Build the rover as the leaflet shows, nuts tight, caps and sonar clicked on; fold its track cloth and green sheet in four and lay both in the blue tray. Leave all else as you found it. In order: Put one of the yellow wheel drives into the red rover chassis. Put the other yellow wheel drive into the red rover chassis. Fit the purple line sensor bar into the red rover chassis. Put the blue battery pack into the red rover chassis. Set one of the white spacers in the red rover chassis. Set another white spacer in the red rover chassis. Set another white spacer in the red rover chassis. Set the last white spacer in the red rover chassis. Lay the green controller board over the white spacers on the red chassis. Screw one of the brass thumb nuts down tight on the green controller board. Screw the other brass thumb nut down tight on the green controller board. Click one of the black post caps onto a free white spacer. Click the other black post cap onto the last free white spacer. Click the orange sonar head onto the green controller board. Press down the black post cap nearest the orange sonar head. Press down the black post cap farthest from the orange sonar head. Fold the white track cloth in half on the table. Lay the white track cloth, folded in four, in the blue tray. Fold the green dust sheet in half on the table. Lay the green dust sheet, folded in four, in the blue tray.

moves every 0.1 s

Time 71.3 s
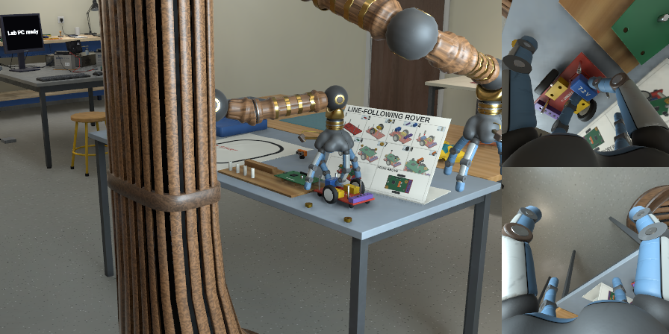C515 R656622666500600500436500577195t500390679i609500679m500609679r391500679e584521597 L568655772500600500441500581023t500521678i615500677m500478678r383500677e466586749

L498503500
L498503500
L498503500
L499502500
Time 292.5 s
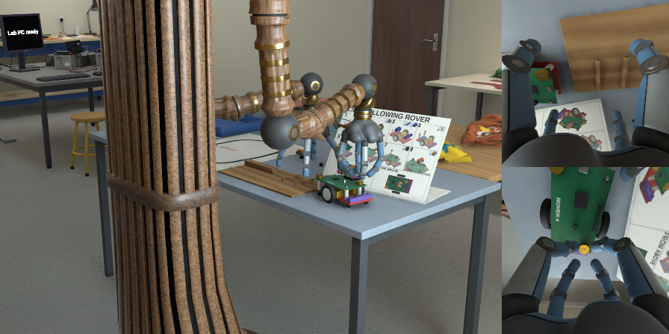C515 R588642755500600500600500498038t500471679i528500679m500529679r471500679e518591679 L550645795500600500402500521195t500610678i610500678m502393679r390500678e451590765

R499487500 L496484506
hold
hold
hold
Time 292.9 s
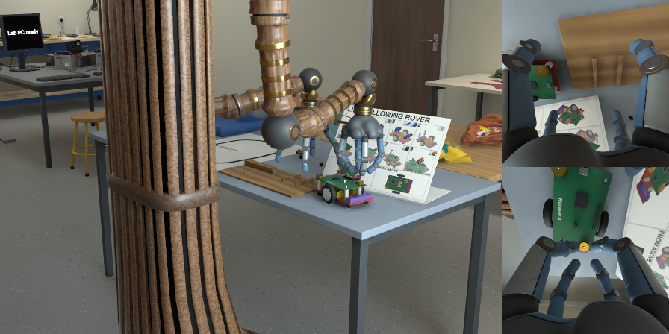C515 R588640755500600500600500498038t500471679i528500679m500529679r471500679e519591680 L549643796500600500402500521195t500610678i610500678m501390679r390500678e451590765

R499499499
hold
hold
L499499499
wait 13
Re505500498
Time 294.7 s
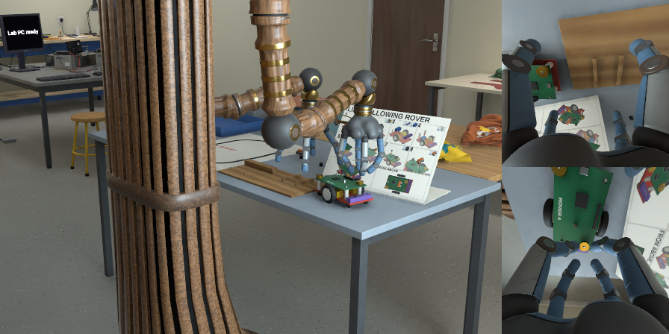C515 R588640755500600500600500498038t500471679i528500679m500529679r471500679e519591680 L549643796500600500402500521195t500610678i610500678m501390679r390500678e451590765

hold
hold
hold
hold
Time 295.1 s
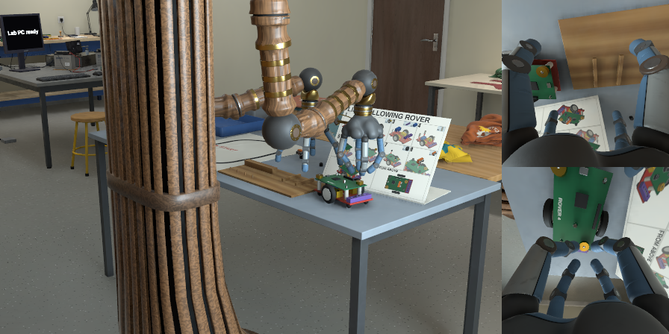C515 R588640755500600500600500498038t500471679i528500679m500529679r471500679e519591679 L549643796500600500402500521195t500610678i610500678m501390679r390500678e451590765

hold
Re506499497
hold
hold
